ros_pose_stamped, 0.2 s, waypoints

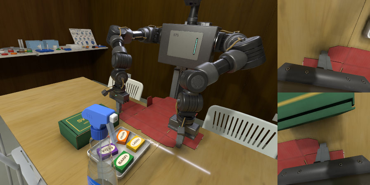R 592 -152 13, 0 0 -100, -8 -100 0, 0. L 623 218 12, 0 0 -100, -8 -100 0, 0. Base. Camera 1119 316 457, -76 -50 -42, -57 82 7
right_pose: {position: {x: 0.5921, y: -0.1523, z: 0.0130}, orientation: {x: -0.999, y: 0.041, z: 0.001, w: 0.000}}
right_gripper: {position: 0.0000}
left_pose: {position: {x: 0.6234, y: 0.2184, z: 0.0124}, orientation: {x: 0.999, y: -0.042, z: 0.000, w: 0.001}}
left_gripper: {position: 0.0000}
base: {forward: 0.0000, left: 0.0000, turn_left: 0.000}

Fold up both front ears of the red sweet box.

right_pose: {position: {x: 0.5922, y: -0.1442, z: 0.0098}, orientation: {x: -0.999, y: 0.041, z: 0.000, w: 0.003}}
right_gripper: {position: 0.0002}
left_pose: {position: {x: 0.6225, y: 0.2109, z: 0.0093}, orientation: {x: 0.999, y: -0.039, z: -0.001, w: 0.003}}
left_gripper: {position: 0.0012}
base: {forward: -0.0002, left: 0.0000, turn_left: 0.000}
